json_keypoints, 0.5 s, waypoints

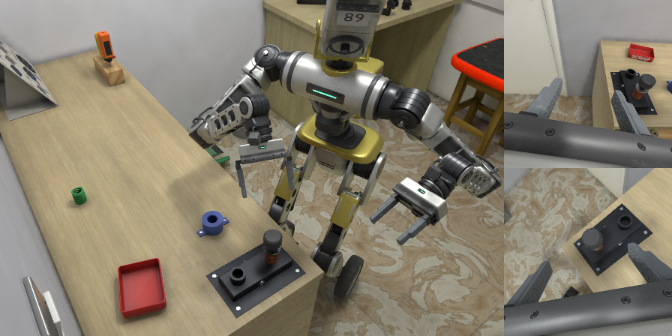R 425 15 237, 38 47 -80, 68 -72 -10, 110. L 396 315 262, 84 -35 -41, -44 -89 -16, 72. Base. Camera 1056 386 961, -62 -41 -67, -56 83 1
{"right": {"points": [379.2, -41.7, 332.3, 380.3, 62.0, 243.6, 469.1, -32.0, 230.2]}, "left": {"points": [294.7, 356.2, 310.7, 375.9, 273.9, 254.5, 416.2, 355.4, 268.8]}, "base": [0.0, 0.0, 0.000]}

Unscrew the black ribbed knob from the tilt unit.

{"right": {"points": [451.4, 48.9, 310.0, 451.5, 107.7, 195.0, 483.0, 17.4, 188.7]}, "left": {"points": [337.6, 341.8, 219.4, 394.4, 248.0, 152.4, 447.9, 322.8, 156.3]}}
